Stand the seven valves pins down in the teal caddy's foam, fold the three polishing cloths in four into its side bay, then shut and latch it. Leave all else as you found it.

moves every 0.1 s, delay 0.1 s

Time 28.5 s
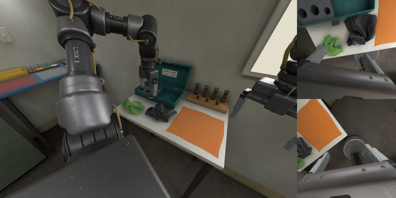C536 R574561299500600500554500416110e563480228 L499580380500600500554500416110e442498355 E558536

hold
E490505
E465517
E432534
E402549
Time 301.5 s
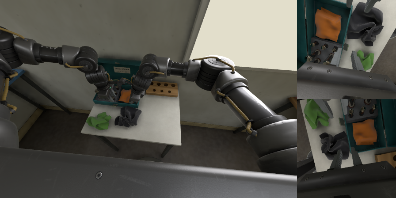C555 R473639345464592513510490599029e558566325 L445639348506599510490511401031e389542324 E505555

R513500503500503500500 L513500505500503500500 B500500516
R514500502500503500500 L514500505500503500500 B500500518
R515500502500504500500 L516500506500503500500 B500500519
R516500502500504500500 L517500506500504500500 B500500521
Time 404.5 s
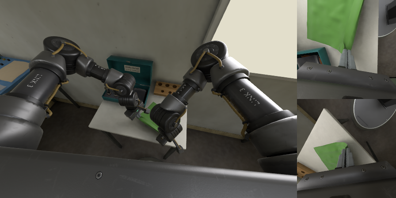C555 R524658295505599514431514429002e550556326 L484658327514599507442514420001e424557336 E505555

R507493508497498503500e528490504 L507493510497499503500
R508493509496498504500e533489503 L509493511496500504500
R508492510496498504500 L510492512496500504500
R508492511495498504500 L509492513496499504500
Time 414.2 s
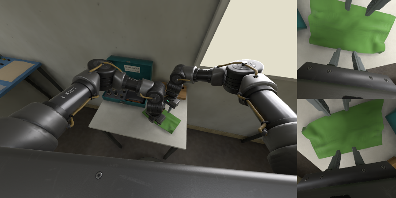C555 R530665343489599487424500566036e584569323 L511666322506600507576500435036e453575332 E505555

R499505498 L502505501499500501500
R498507497 L503507501498500502500
R498508497 L503508501
R498508498 L503508501499499501500
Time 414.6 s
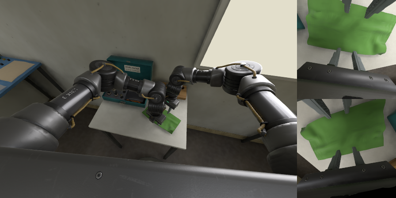C555 R529667342489599487424500565036e583570323 L512668322505600505576500435036e454576332 E505555

R498508499 L502508502
R499507499 L501507501
R500508499 L500507500
R500507500 L500507499e502501499
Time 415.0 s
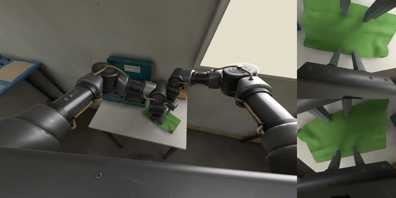C555 R529670341489599487424500565036e582572323 L513671322504600504576500435036e455578331 E505555

R500507500 L500507500
R500505500 L500505500
R500504500 L500504500
hold
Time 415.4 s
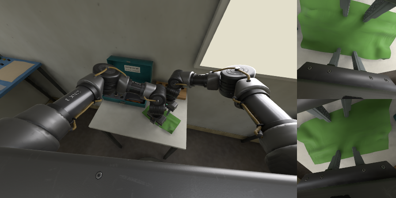C555 R529673342489599487424500565036e581574323 L513673323504600505576500435036e456579331 E505555

hold
R500503500500500500496 L500503500499500500496
hold
hold
hold
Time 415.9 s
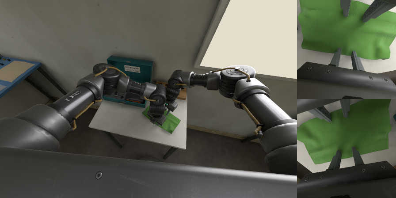C555 R529673342490599488424500565033e581574323 L513673323504600504576500435032e456579331 E505555

R501503500499500500495 L499503500500501500495
hold
R501502500
R501502500500500500495 L500503500499500500495
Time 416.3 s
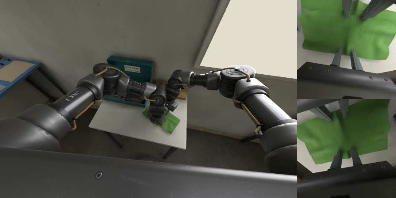C555 R529673342489599487424500565028e581574323 L513673323504600505576500435027e456579331 E505555

hold
R500503500
hold
R500503500500500500495 L500503500500500500495
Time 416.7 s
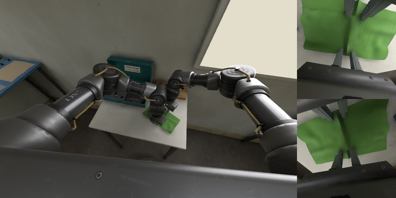C555 R529673342489599488424500565023e582574323 L513673323504600504576500435022e456579331 E505555

hold
R501502500
hold
R500502500500500500495 L499503500500500500496
hold
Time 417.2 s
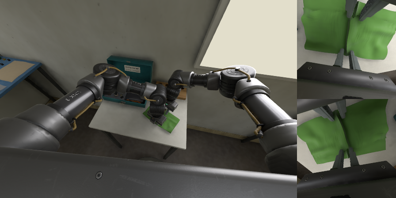C555 R529673342489599488424500565018e582574323 L513673323504600504576500435018e456579331 E505555

hold
hold
R500503500499500500496 L500503500499500500495
hold
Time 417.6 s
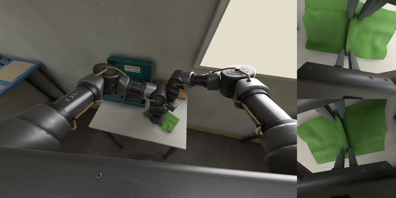C555 R529673341489599488424500565009e582574323 L513673323504600504576500435009e456579331 E505555

R501502500
L500502500500500500500
R501503501500500500497 L500503500500500500497
hold
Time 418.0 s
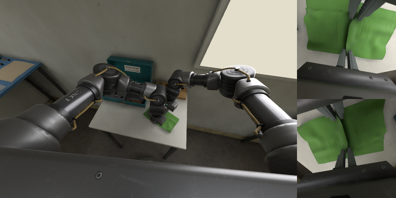C555 R529673341489599487424500565003e581574323 L513673323504600504576500435004e456579331 E505555

R501503500500500500504 L499503500500500500503
hold
R501503500500500500495 L499503500500500500495
hold
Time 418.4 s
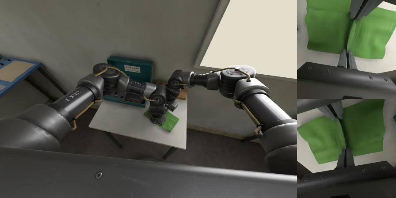C555 R529673342489599487424500565004e581574323 L513673323504600504576500435005e456579331 E505555

hold
hold
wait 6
R501499501 L499499500
R500494501500501500500 L499495501
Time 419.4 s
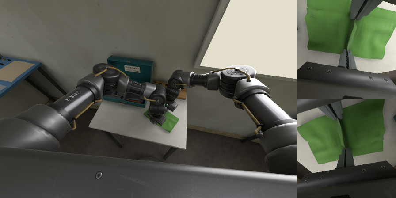C555 R529673341489599488424500565002e582574323 L513673323504600505576500435003e456579331 E505555

R500490501 L499490501500501500500
R500486500500501500500 L499486501
R500485499499501500500 L499484500500501500500
R499484499 L499484500
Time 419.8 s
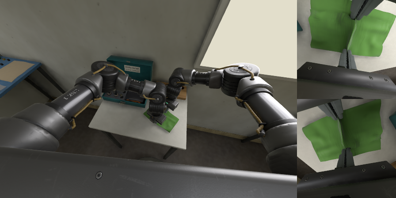C555 R529669341489599488425500566002e583572323 L512669323504600505575500434003e455577331 E505555

R499483500500501500500 L499483501500501500500
R500482501500501500500 L499483501e500480505
R500482500500502501500 L499482502500502500500e501473506
R499482500499502501500e504486502 L499482501500502500500e502476504
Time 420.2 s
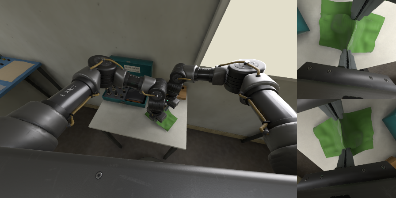C555 R529662341489599487426500567002e584568323 L512662323504600505575500433003e455572333 E505555

R500482500499502500500 L498482501500502500500
R499482501499502500500 L498482501500502499500
R498482501500503500500 L497482503501503499500
R498482501500504501500 L496482504501504500500
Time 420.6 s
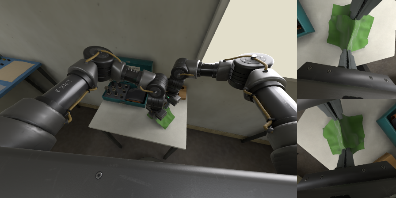C555 R528655342488598487428500569002e586563324 L511655324505600505572500431003e454564334 E505555

R498480502501505501500 L496480505501505501500
R498479503501506501500 L496479508501506500500e496475503
R498478504501508501500 L494478510502508500500e495467503
R497477505501510501500 L492478512502509500500e492468503
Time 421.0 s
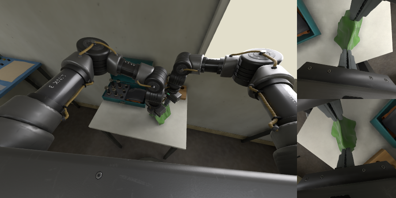C555 R527647343486598489433498574002e588559324 L510647326505600506567501426003e452557335 E505555

R496477506501510501500 L491478512502510500500
R495478506501511502500e504485501 L490478513502511500500
R495479507502512502500e504480501 L490479515503512500500
R495480507502512502500e504480500 L489480516503512500500
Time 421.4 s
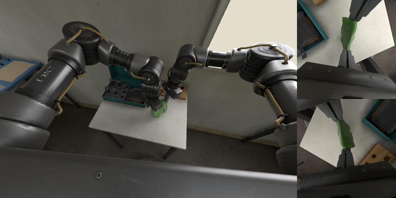C555 R526638345482598493444496583002e590554324 L506639331507599508556503417003e448547336 E505555

R494482508502512501500e501487501 L489482517503512500500
R494485508502512502500 L488485517503512500500
R493488509502511502500 L488488517503512501500
R493491509502511502500 L487490517503511501500
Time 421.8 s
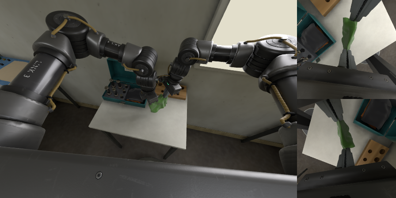C555 R524632348479598499459492591002e591549324 L502632338508599511542507410003e442540337 E505555

R491493510502511502500 L487493518503511501500
R489495511504510502500 L485494520504511501500
R485496513504510503500 L482496523505511501500
R482496516505511504500 L479496526505510501500
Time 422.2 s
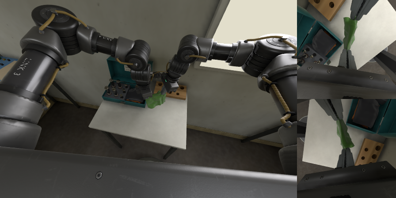C555 R520629352477597505472488595002e590549324 L496629345509599515528512405003e435537336 E505555

R480496518505511504500 L477497527505510501500
R478497519505511503500 L476496528505511502500
R477497520505510503500 L476497529506511502500
R476497520505510503500 L476497530505511502500
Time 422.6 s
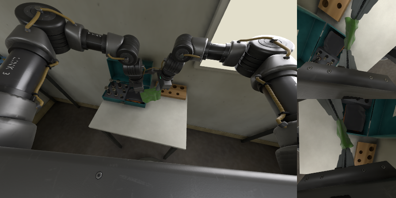C555 R512628359474595515487481597002e586550325 L487628356509598520514518403003e427536336 E505555

R477497520505510503500 L476498529505510502500
R477498519505510503500 L477498527505510501500
R479499518504509503500 L480498525505509501500
R481499517504508503500 L481499524504508501500
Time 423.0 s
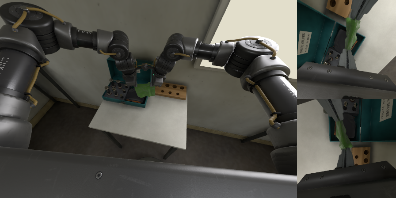C555 R503627367473593524500475597002e578551326 L478627367510596525500525403003e419535334 E505555

R483499516504507503500 L484500522504507502500
R485500516505506503500 L485501522504506502500
R486502516505505503500 L486502521505505502500
R486504515504504502500 L486503520504505501500
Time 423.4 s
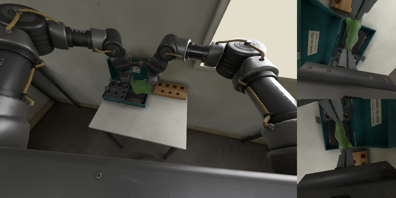C555 R496627373471591532510470595002e571553327 L472627376511595529490530405003e414536333 E505555

R486505514504504502500 L487505518504504501500
R488506514504504502500 L489506517504504501500
R491506512504504502500 L491506515504503501500
R495506510503503501500 L495506513503503501500
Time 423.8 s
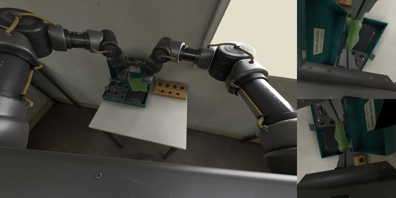C555 R491629379471588537516466593002e566556327 L467629383511594533485534407003e411538333 E505555

R497508508503502501500 L498508510502502501500
R499510508 L499510508502502501500
R500511506502501500500 L500511507503501500500
R500511506502501500500 L500511507
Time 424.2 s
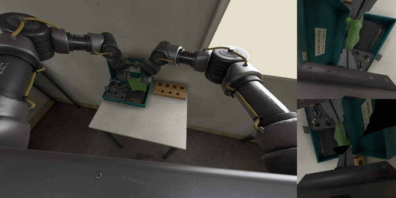C555 R490632382471587541519463591002e563559327 L466633387511593535482537409003e411541333 E505555

R500511504502501500500 L500511505502501500500
R500509503 L500509503
R500505502 L501505502
L501501501
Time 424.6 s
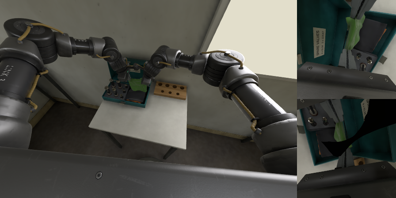C555 R490637384471586543519461590002e563562326 L466637389511592537481539410003e411544334 E505555

hold
hold
hold
hold
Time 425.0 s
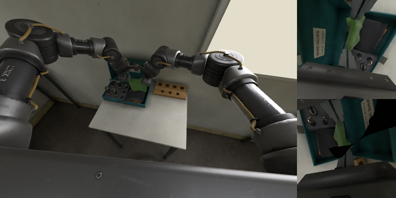C555 R490637384471586543519461590002e562562326 L466637389511592537481539410003e412544334 E505555

hold
hold
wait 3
R501500505502500499500 L501500505502500499500
R502500510504500499500 L502501510504500499500
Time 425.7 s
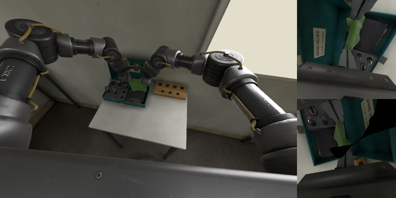C555 R490637384471586543519461590002e562562326 L466637389511592537481539410003e412544334 E505555

R503501515506500499500 L503501515505500499500
R504501518507501499500 L504501518506500499500
R505502519507500499500 L504501520507500499500e505503501
R504502518506500499500 L503502518507501499500
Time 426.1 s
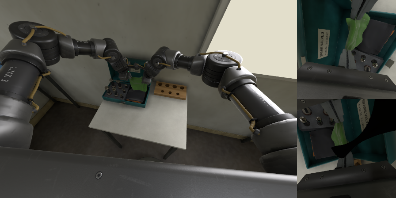C555 R491637389473583548519455587002e562563326 L467637394513590543482544412003e413546334 E505555

R503502514505500499500 L502502514505501499500
R502502510504500499500 L502503509504500499500
R501504505 L501504505
R501506501 L501506501
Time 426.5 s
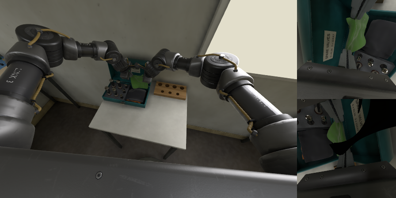C555 R492638395474580554518449584002e560564326 L468639400514586549482551416003e414548334 E505555

R500508499 L500507499
R500508499 L500508498
R499509498 L499509498
R499508497 L499509498
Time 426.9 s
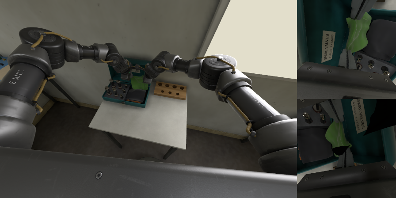C555 R492641395474580554518449584002e560566325 L468641400514586550482551416003e414550335 E505555

R499507496 L499508496
R499505494499500500500 L499506494499500500500
R499505491497500501500 L499504491497500501500
R498504488496500501500 L498504489496500501500
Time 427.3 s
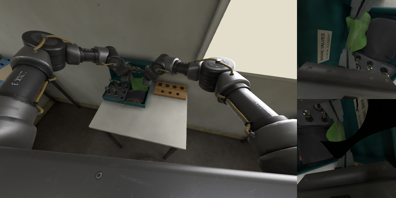C555 R491644394474580554518449584002e560568325 L467645399514586549482551416003e414552334 E505555

R497504487495500501500 L498504486495500501500
R497504486495501501500 L497504485494500501500
R497505485494500501500 L496504485494500501500
R497506485494500501500 L496505486494500501500
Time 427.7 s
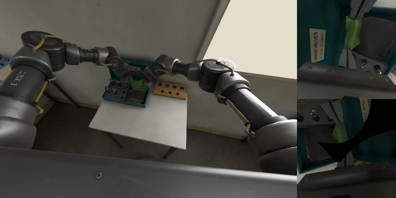C555 R490646389473583549519455587002e560569325 L467646394513589544482545413003e413552334 E505555

R497507486494500501500e500500500 L497507485495501502500
R497507486495500501500 L497507486495501502500e501498501
R497508486495500501500 L497508486495500501500
R497509485494500501500 L497508486494500501500
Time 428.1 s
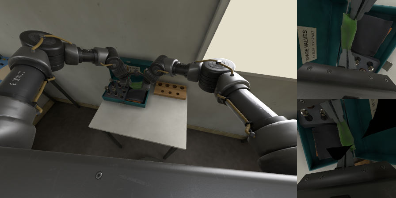C555 R489648383472586543519461590002e560569325 L465648388511592537481538410003e413552334 E505555

R497510486494500502500 L497510486494500501500
R497510486495500502500 L497511486495500501500
R498510487495500501500 L497511487495500501500
R498510487495500501500 L498510487495500501500
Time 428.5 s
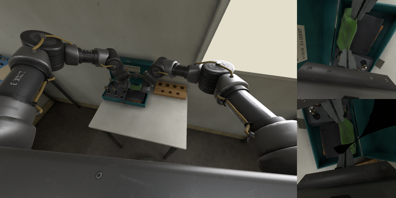C555 R488651378470588536520469593002e561571325 L464651383510595530481532407003e413552334 E505555

R497511488496500501500 L498510488496500501500
R497511488496500501500 L498511488496500501500
R498511489496500501500 L497511489496500501500
R498511490 L497511490497500501500
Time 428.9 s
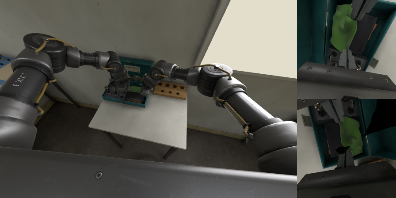C555 R487655373469590531520474595002e561574324 L463655378509597524480526405003e413554334 E505555

R498511490497500500500 L498511490497501501500
R498510490497500500500 L498511490497501501500
R498509491497500501500 L498510491497500501500
R498510491497500501500 L498509491497500501500
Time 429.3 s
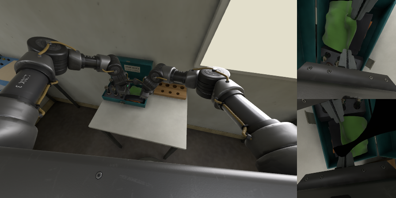C555 R486659369468591527520478596002e560577323 L462660374508598520480521404003e413557334 E505555

R499509492497500501500 L499508492497500501500
R499508493497500501500 L499508493497500501500
R499507494497500501500 L499508493497500500500
R498507494497500500500 L499507494497500500500
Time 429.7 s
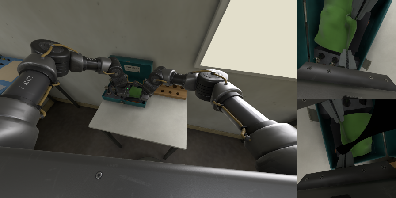C555 R486663366467591524520482596002e560579322 L462663371507598516480517404003e414559334 E505555

R498506495497500500500 L499506495e502500500
R499505495 L499504496498500501500
hold
L500501499
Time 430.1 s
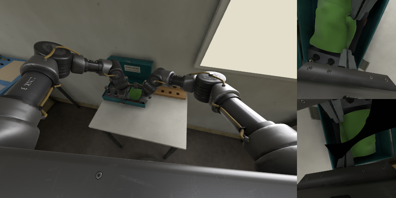C555 R485666364467592521520486597002e559581322 L461666369507599513480514403003e415560334 E505555

hold
hold
hold
hold
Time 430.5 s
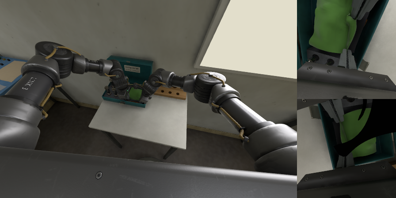C555 R485666364467592521520486597002e559581322 L461667369506599513480514403003e415561334 E505555

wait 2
R500500500499500500510 L500499500499500500510
L500499499
R499499499498500501500
L500500499499500500500
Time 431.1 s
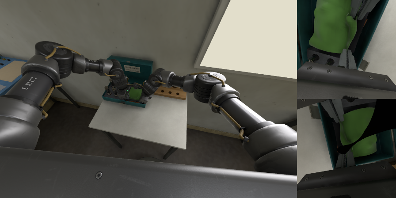C555 R485666364467592520520486597012e559581322 L461666369506599512480513403003e415560334 E505555

R500498499498500501500 L500498499498500500500
R500497498498500500500 L500497498497500501500
R500494498497500500500 L500494498497500501500
R500491498497500501500 L500492498497500501500
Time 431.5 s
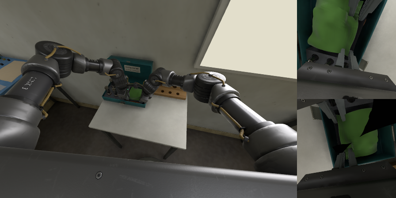C555 R485666363466592517520489597012e559581322 L461666368506599510480511403013e416560334 E505555

R500489499497501501500 L500489498497500501500
R500489498496500501500 L500488498496500501500
R499488498496500501500 L500487498496500501500
R500487499497500500503 L500487499497500500503
